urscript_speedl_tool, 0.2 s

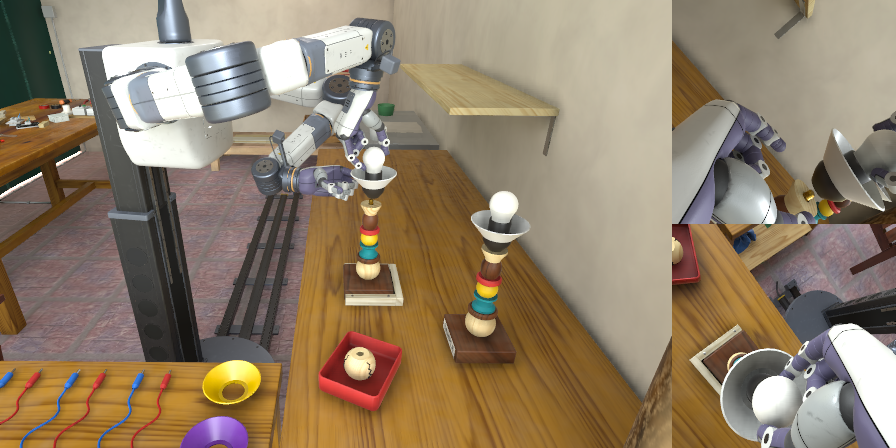R 77 272 849, 48 86 15, -82 51 -26, 25, tips 15 19 124, 15 72 125, 7 45 63, -10 43 56, -22 42 51. L 39 355 903, 60 0 -80, -80 0 -60, 40, tips 15 -9 124, 15 -85 125, 7 -43 74, -10 -40 66, -21 -39 59. Base. Camera 588, 0 45 89, 100 -1 0

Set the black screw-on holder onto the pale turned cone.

speedl(in_tool([-0.004, 0.010, 0.004, 0.00, 0.00, 0.00]), a=5) # right
rq_move(229) # right
set_thumb([0.000, 0.000, 0.000]) # right
set_index([0.000, 0.000, 0.000]) # right
set_middle([0.000, 0.000, 0.000]) # right
set_ring([0.000, 0.000, 0.000]) # right
set_little([0.000, 0.000, 0.000]) # right
speedl(in_tool([0.000, 0.000, 0.000, 0.00, 0.00, 0.00]), a=5) # left
rq_move(150) # left
set_thumb([0.000, 0.000, 0.000]) # left
set_index([0.000, 0.000, 0.000]) # left
set_middle([0.000, 0.000, 0.000]) # left
set_ring([0.000, 0.000, 0.000]) # left
set_little([0.000, 0.000, 0.000]) # left
set_base([0.000, 0.000, 0.00])
